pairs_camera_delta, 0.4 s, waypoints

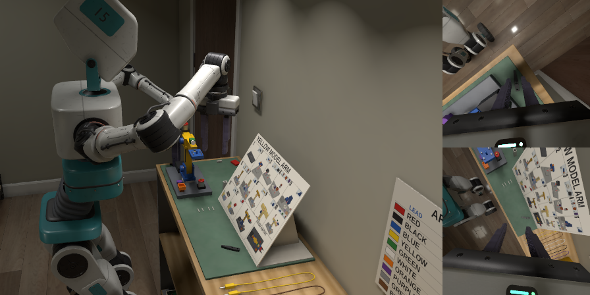R -19 1 1390, -3 91 41, 95 15 -26, 52. L -197 66 2019, -3 91 40, 20 -39 90, 28. Base. Camera 1706, 3 -91 -40

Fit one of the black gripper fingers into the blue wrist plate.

R: position x=+0 y=+0 z=+0 | L: position x=+0 y=+4 z=+2 rotation rx=+0.0 ry=-0.1 rz=+0.1 grip=-28 | base forward=+0 left=+0 turn_left=+0.0
